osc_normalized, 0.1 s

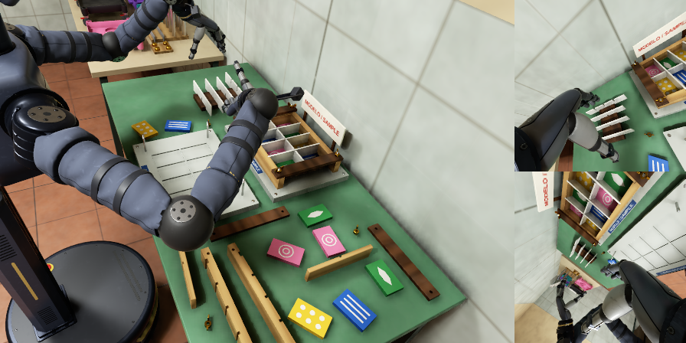R 541 -179 306, 23 96 17, 14 14 -98, 96, tips 15 -12 123, 21 106 124, 4 106 125, -13 107 122, -28 104 102. L 615 98 261, 0 0 -100, -100 0 0, 96, tips 15 12 123, 21 -106 124, 4 -106 125, -13 -107 122, -28 -104 102. Base. Camera 37 -884 801, 48 55 -68, 80 -59 9

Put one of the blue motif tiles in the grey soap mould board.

[0.170, -0.224, -0.086, 0.259, 0.276, -0.303, -1.00, 0.000, 0.000, 0.000, 0.000, 0.000, 0.000, 0.000, 0.000, 0.000, 0.000, 0.000, 0.000, 0.000, 0.000, 0.000, 0.000, 0.000, 0.000, 0.000, 0.000, 0.000, -1.00, 0.000, 0.000, 0.000, 0.000, 0.000, 0.000, 0.000, 0.000, 0.000, 0.000, 0.000, 0.000, 0.000, 0.000, 0.000, 0.000, 0.000, 0.000]
